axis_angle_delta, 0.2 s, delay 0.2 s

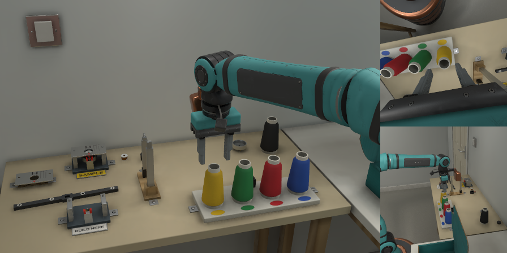R 573 13 151, 0 -1 -100, 26 96 -1, 56. Camera -184 581 734, 74 -48 -47, -54 -84 1

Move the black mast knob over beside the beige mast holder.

position: 7.8 -7.1 2.3; rotation: -0.16 -0.10 0.98 27.5; gripper: 3.6
